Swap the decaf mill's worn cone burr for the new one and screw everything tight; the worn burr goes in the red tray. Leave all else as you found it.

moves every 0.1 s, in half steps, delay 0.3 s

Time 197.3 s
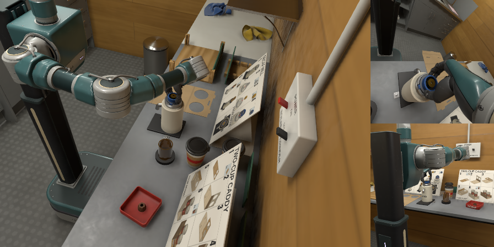C547 R500687460500600500445500583040t516518624i524573625m506574625r490543556l478542551e456631389

Rt499514497i499495499m500493498
Rt500505500i500498500m500498500
Rt500499500i500501500m500501500
Rt500499500i500501500m500501500
R499498503t500499500i500502500m500502500
R499478503t500498500i500502500m500503500
R499458498500494500500t499495500i500506500m500506500r500499501l500499501
R495452475500468500500t499490500i500511500m500510500r500500503
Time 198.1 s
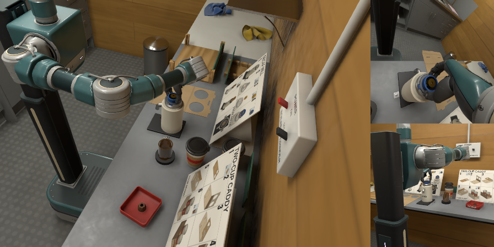C547 R500687460500600500445500584044t516516625i524574625m506575625r490543556l478542551e456631389

R492462452500438500500t500486500i500515500m500514500r500499504l501498505
R492480436500416500500t500484500i500517500m500516500r500497505l501499504
R491494430498406501500t500487500i500514500m500513500r500498506
R489500426498404501500l500500502e512490525
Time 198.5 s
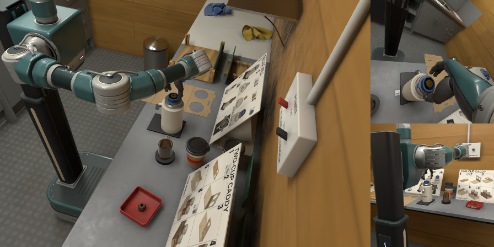C547 R500681458500600500437500578056t515511625i524581626m506582626r490543557l478541552e456628390

R489500426498404501500r500500502e502460520
R488502424498404501500r500500502l500500502e495436516
R488500424498404501500e489430509
R489502426499402503500l501500502e482442496
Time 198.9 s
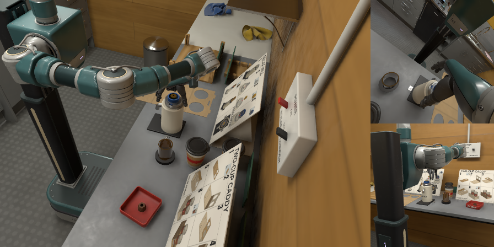C547 R499679441501600501401500517092t515493625i524601626m506600626r490540564l478539556e458627394

R490510428499404503500e478448489
R491538439498406501500e478468480
R491570455500410500500l500500501e486498476
R494596476500426500500
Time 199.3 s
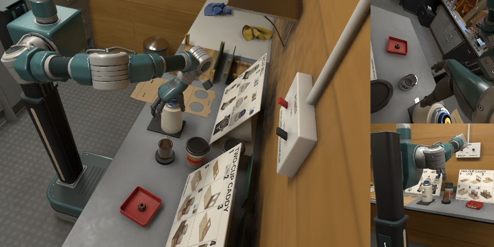C547 R497679425500600501414500449092t515493625i524601626m506600626r490540566l479539558e455613395

R496604493500446500500
R497586502498468501500e513550495
R497558504
R497528504499498498500
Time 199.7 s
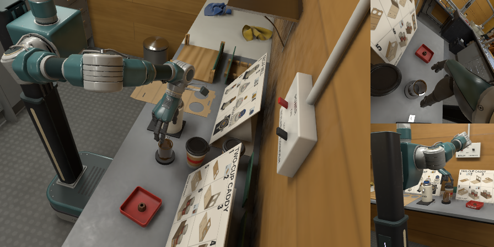C547 R496695417500600501456500410092t515493625i524601626m506600626r490540566l478539560e452611390

hold
hold
hold
hold
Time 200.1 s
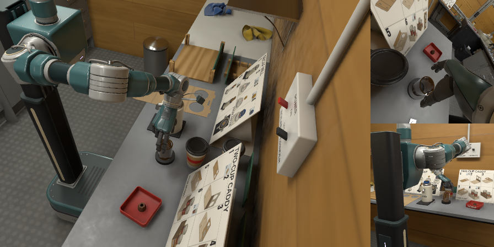C547 R496706417500600500465500406092t515493625i524601626m506600626r490540566l478539560e454619390

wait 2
R497524502t500504500i500495500m500495500
R492548502t500510500i500489500m500490500
R492558502t500510500i500489500m500489500
R497548502t500509500i500490500m500489500
R497528504t500510500i500489500m500488500
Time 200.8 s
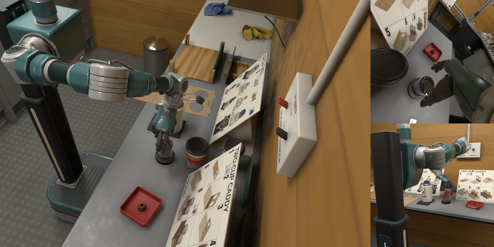C547 R496707417500600500465500406089t515494625i524599626m506599626r490540566l478539560e455620390

R499510503t500510500i500490500m500488500
Rt500509500i500489500m500487500
Rt500497500i500495500m500499500
Rt500505499i499499499m500498498r500500499l501500499
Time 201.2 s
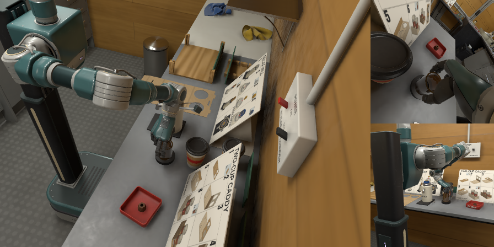C547 R495717417500600500465500406061t515507625i524584626m506584626r490540566l478539560e456626391

Rt501514499i499498499m500496498r500500497l501500497
Rt501519498i499496499m500493498
Rt501516498i499494499r500500497l501500497
Rt501518498i499490499m500488498r500500497
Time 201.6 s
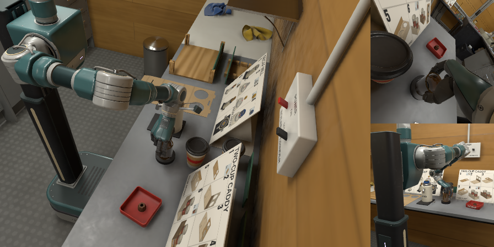C547 R495717417500600500465500406054t515509625i524577626m506578626r490540566l479539559e456626391

Rl500500498
Rr500500497l500500498
Rt500518498l500500498
R499494503r500501497l500501498
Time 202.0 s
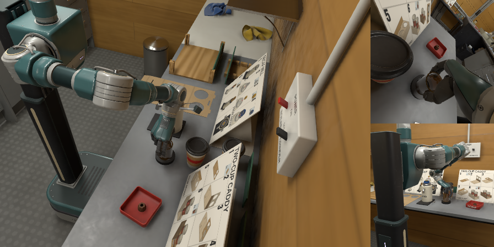C547 R495718417500600500465500406051t515512625i524578625m506578625r490540562l479539556e456626391

R499474503
R499448503500496500500
R499414503502488499500r500501498l500501499
R498388501500480500500
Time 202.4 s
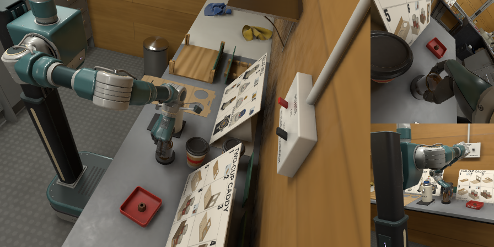C547 R495717417500600500465500406051t515511625i524577625m506578626r490540559l479540553e456626391

R498372501500476500500
R498370505500472500500r500501499l500501499
R501370513500460500500e458422491
R504376523500444500500
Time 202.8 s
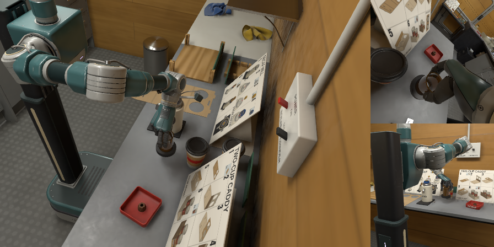C547 R495704417500600500470500404051t515511625i524577625m506577626r490541557l478541552e452616388

R505400543500424500500
R508432560500410500500
R510466572500402500500
R510488577500400500500e485496485
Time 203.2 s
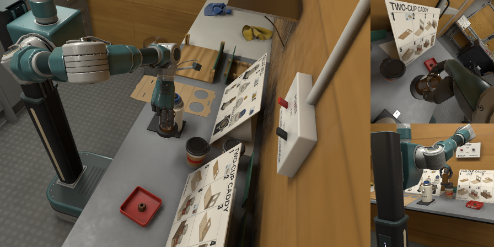C547 R495674419500600500502500400051t515511625i524577625m506577626r490542556l478542551e444600385

R509500578501400502500e488504482
R509502578503400501500
R509504578502400499500
R508504576502400499500
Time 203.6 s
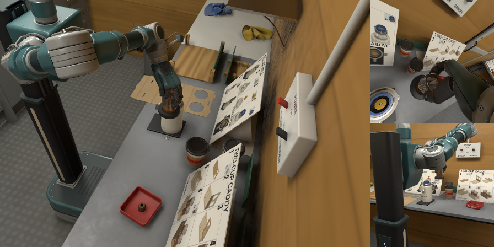C547 R497665433500600500565500424051t515511625i524577625m506577626r490542556l478542551e439595383

R509504575502404499500
R509504570503412501500e508532486
R507512553503434501500e510526492
R503518535503460498500
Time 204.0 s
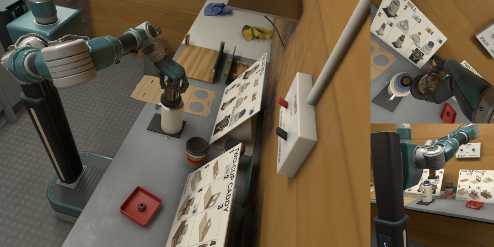C547 R499665446500600499598500479051t515511625i524577625m506577626r490542556l478542551e438599378

R500516516503482501500
R498506505503494501500
hold
hold
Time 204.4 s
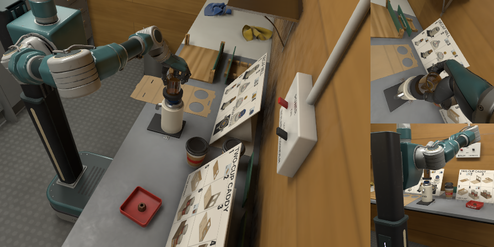C547 R500667459500600499594500534051t515511625i524577625m506577626r490542556l478542551e440604377

hold
hold
hold
R502504503
R505510504497500499500
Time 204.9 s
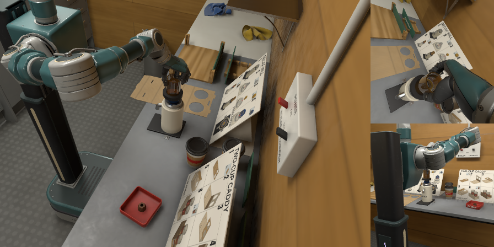C547 R500668460500600501592500538051t515511625i524577625m506577626r490542556l478542551e440605376

R505520504t499518497i500492499r499501500
R502528503
R499528503
R497520502
hold
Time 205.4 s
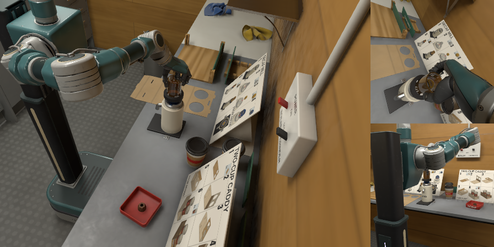C547 R501670460500600500592500538051t515511625i524577625m506577626r490543556l478542551e441606377

R497502504t502519498i499493499
hold
hold
R499502503t502522497i499491499m499488497
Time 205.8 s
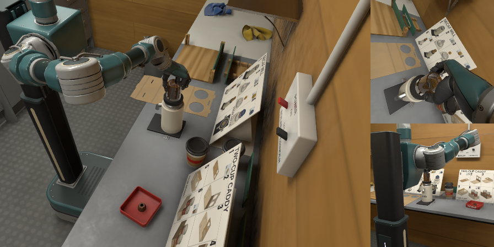C547 R501675460500600500592500538051t514511624i525577625m507578626r490543556l478542551e442609377

R499506503t503529495i498488498m499485496
R499508503t503530494i498487497m499484495
R498506501500504500500t503532494i498485497m500483495
R500504500500522500500t501532494
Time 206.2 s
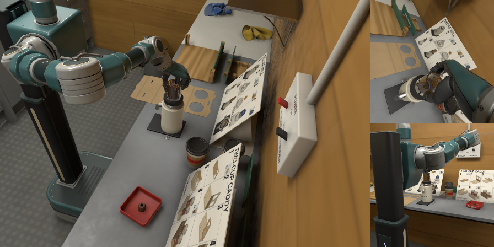C547 R501675460500600500592500538051t514511624i525577625m506577626r490543556l478542551e442609377

R499504503498544501500
R499504503498572501500i498487498
R498502501498594501500e537474571
R498502501498604501500
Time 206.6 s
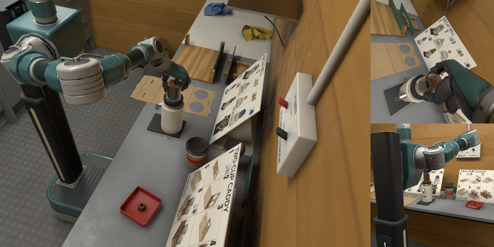C547 R501676460500600500593500536050t515511624i524576625m506576625r490543556l478542551e443609378

R499502503497606499500
R499502503497608499500t504532494
R497502504497608499500
R497502504498606501500t506532494e532510583
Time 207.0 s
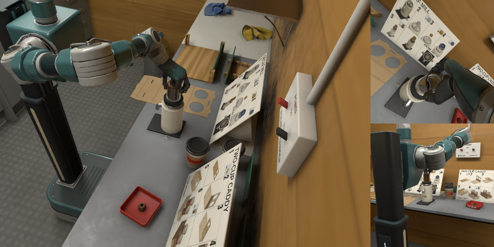C547 R501676460500600500596500473050t513511624i524575625m506576625r490543556l478542551e450604391

R497500504498606501500
R498500505499606498500t507533493e533552555
R498500505499606498500e533572539
R500502504500606500500e521542541
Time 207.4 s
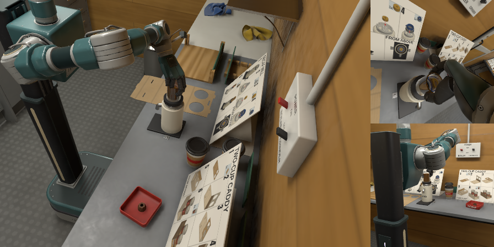C547 R501676460500600500550500413050t512511624i524575625m506577625r490543556l478542551e457605409

R500502504498606501500e507506546
R500500504500606500500t507531494i498485497m500482495e505498538
R500500504499608498500e504508520
R502500503499608498500
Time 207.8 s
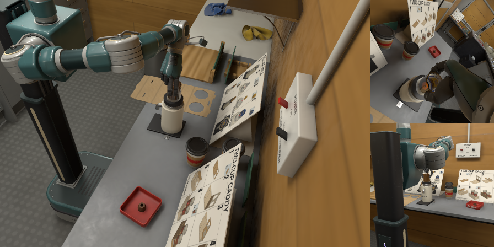C547 R500676459500600500476500403050t513512624i524576626m506578626r490543556l478542551e462614418

R502500503499606498500e508544473
R502502503501606497500e507560446
R503502501501606497500
R500502500500608500500t502529494i498482497e487530423
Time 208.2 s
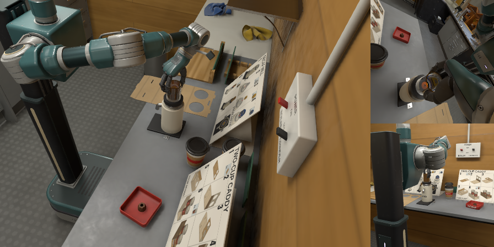C547 R500676460500600499415499447050t515513624i524578626m506578626r490543556l478542551e463615423

R500502500500608500500
R500502500499608498500
R500502500499608498500
R499502498499608498500
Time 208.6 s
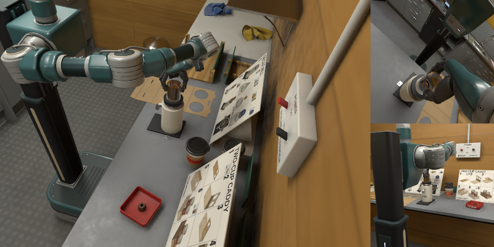C547 R500676460500600499402500520050t517513625i525578626m506578626r490543556l478542551e463624410

R497502499501604497500
R497502499501586497500
R497502499500566500500
R498502501500538500500
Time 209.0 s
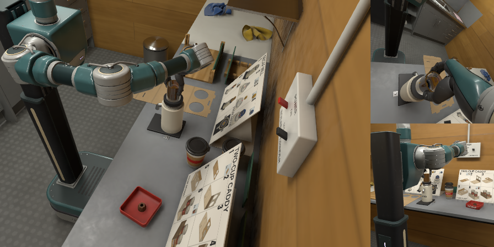C547 R500676460499600499444500583050t516513625i525578626m506578626r490543556l478542551e456623391

hold
hold
R497502499498498501500t502523496i498487498m500486496
R497502499498492501500t500508499i499496499m500495499
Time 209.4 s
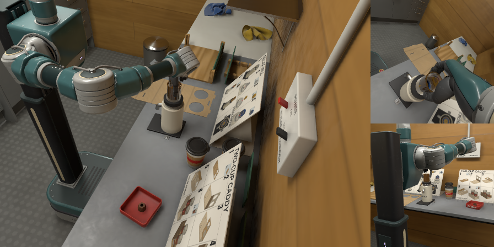C547 R500676460500600500489500599050t516513625i525577626m506578626r490543556l478542551e448618380

R497502499499474498500t500499500i500501500m500501500
R497502499499454498500t500499500i500501500m500501500
R498502501498424501500t500498500i500501500m500501500
R498502501498398501500t500497500i500501500m500501500
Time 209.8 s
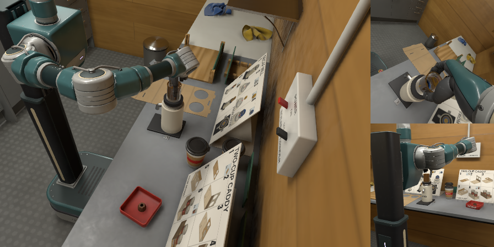C547 R500676460499600500488500599051t516512624i525578626m506578626r490543556l478542551e448619380

R499500503500386500500t500495500i500505500m500504500r500499501l500499501
R499498503500386500500t500494500i499508500m501508500r500500503l501498504
R497498504498386501500t500497500r500499504l500499503
R497498504498386501500i499502500m501502500r501497504l501498505e527490599
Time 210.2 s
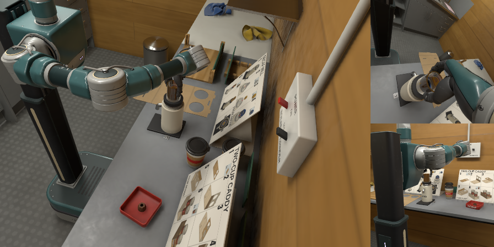C547 R500676460500600500449500586055t516511624i525581626m505581626r490543556l478542551e456624391

R497498504498386501500r500498505l500500503e516466592
R497496504498386501500t500501500r500500504l500500503e503444580
R499496503498386501500r500501503l500500502e493442561
R498498501500386500500r500500502
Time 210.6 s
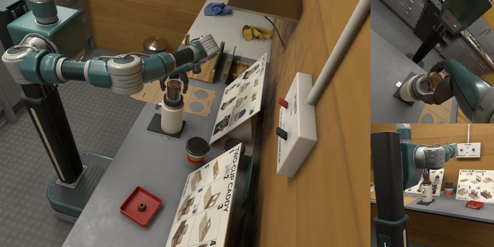C547 R500677460500600501401500510068t515505624i524589626m506589626r490541560l478540555e463625410

R497500499500386500500r500500502l501500501e497484502
R497500499500386500500l501500501e496498477
R498500501500386500500r500500501e497506461
R499498503500386500500l500499501e487482457
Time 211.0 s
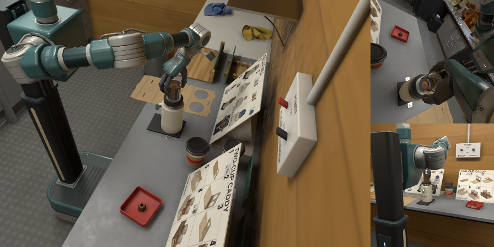C547 R500676460500600500425500433067t515506624i524588626m507588626r490541565l478540558e463614422

R499498503502386499500e473444460
R498498501500386500500
R496498500500388500500
R497500499501388502500e471500411
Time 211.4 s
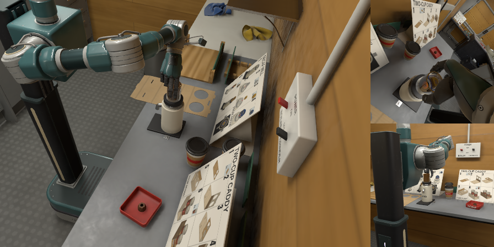C547 R501677460500600500500500400066t515506624i524588626m507588626r490541566l479539559e461613415

R498500501501386502500
R498502501503386501500
R497500502503388501500
R497500502503392501500
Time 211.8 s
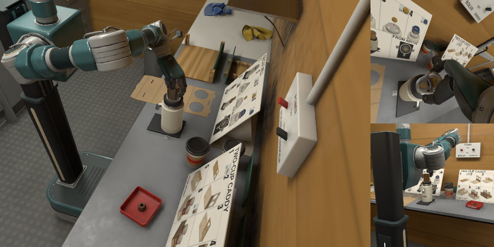C547 R500676460500600499574500432066t515506624i524588626m507588626r490540566l478539560e455605402

R499500503502410499500
R501500502502434499500e471516456
R502500503503464501500
hold
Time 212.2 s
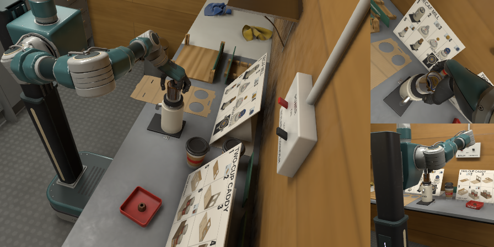C547 R500676460499600499600501508066t515506624i524588626m507588626r490540566l478539560e446609382

hold
hold
hold
hold
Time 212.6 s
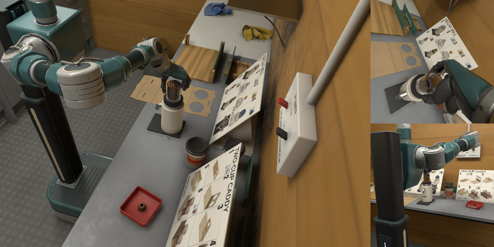C547 R500676460500600500592500539066t515506624i524588626m507588626r490540566l478539560e443611376

R497500502
hold
hold
R497500504
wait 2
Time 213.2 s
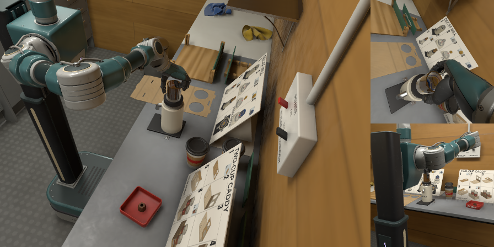C547 R500676460500600500592500538066t515506624i524588626m507588626r490540566l478539560e443612376

Rt500505500i500496500m500494500
Rt500511500i500490500m500489500
Rt500511500i500489500m500488500
R499500503500502500500t500511500i500489500m500494500
R498500501500504500500t500504499i500499499m500496498
R497500502500510500500t501516498i499495499m499492497r500500497l501501498
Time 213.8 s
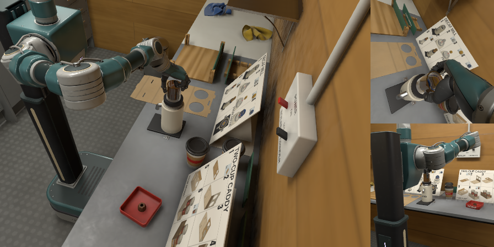C547 R500677460500600500592500538053t515513625i524581626m507581626r490540566l478539560e443612376

R497500502497526499500t502526495i498489498m499486496
R499500503497546499500t502528494i498486498m499484496r500500497l501500497
R499500503498576501500t502529494i499484498m500482496r500500497l501500498
R498498501500600500500r500500497l500500498
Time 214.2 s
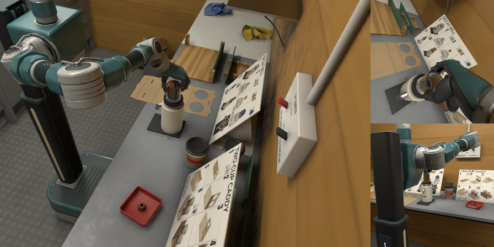C547 R500677460500600500594500533051t515514624i524580625m506581625r490540565l479539559e443611376

R499498503499612498500r500500497l500500498
R498498501497614499500t501529493r500500497l500500498
R498498501497614499500e543496598
R498498501497614499500r500501497l500501498
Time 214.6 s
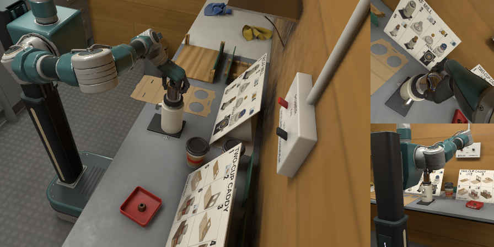C547 R500677460499600501597501475050t516514625i524579625m507580626r490540561l479540556e449608387

R498498501497614499500e530508586
R498498501497614499500e528530571
R498498501497614499500t502530493r499501499l500501498e528554551
R498498501498614501500e520540544
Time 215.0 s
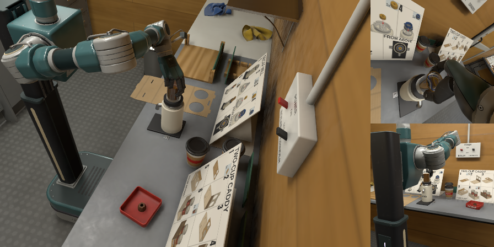C547 R500677460500600500546501411050t516514624i525579626m507580626r490541558l479540553e457607406

R497498499497612499500e509508545
R496498500497612499500r500502499e503498535
R497498502499614498500
R498498501499614498500
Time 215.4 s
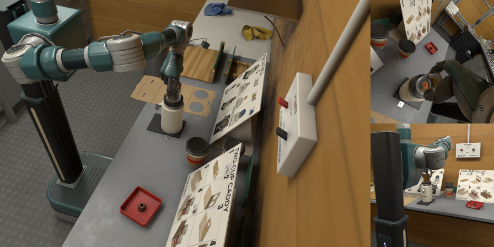C547 R500677460499600500465500406050t515514624i525579626m507580626r490542556l478541551e462614418

R498498501500612500500e506552462
R496498500500612500500
R497500499498614501500
R497500502497614499500
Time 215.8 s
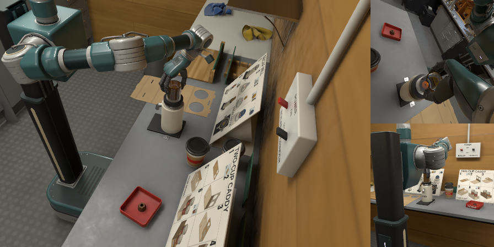C547 R500677460500600500412500453050t515514624i525579626m507580626r490543556l478541551e463616421

R497500502499614498500
R497500502500614500500
R497500502500614500500
R497500502499610498500
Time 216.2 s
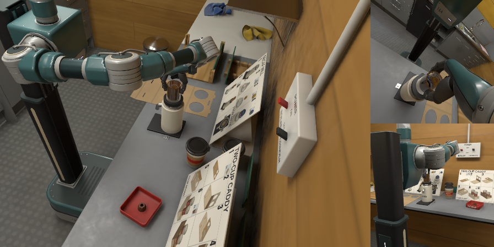C547 R500677460500600499406500533050t515514624i525579626m507580626r490543556l478541551e462622407

R497500502501592497500t504530493i498486497
R497500502501566497500
R497500504500536500500
hold
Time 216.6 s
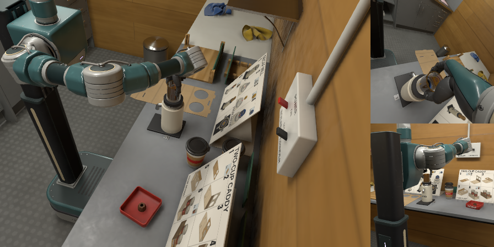C547 R500677460499600499468500595050t515514624i524579626m507580626r490543556l478541551e453618387

hold
hold
R497500502499496498500t502515498i499493499m500492498
R497500502499492498500t499500500i500499500m500499500
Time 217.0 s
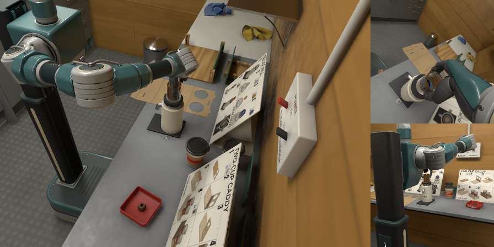C547 R500677460499600500491500600050t516514624i524579625m507580626r490543556l478541551e448615381

R497500502500474500500t500499500i500501500m500501500
R497500502500452500500t500499500i500501500m500502500
R498500501500424500500t500499500i500502500m500502500
R501500502500400500500t499498500i500503500m500502500
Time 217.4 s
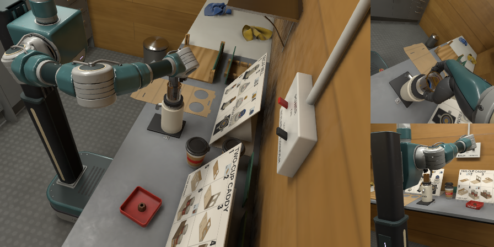C547 R500677460500600500486500599053t515512624i524580625m507580626r490543556l478541551e448615381

R500500504501388502500t499493500i500508500m500507500r500498503l500499503
R498500505501386502500t500494500i500506500m500506499r500499503
R497498504498386501500t500497500i500503500m500503499r500498506l501498506
R498498501497386499500r500499504
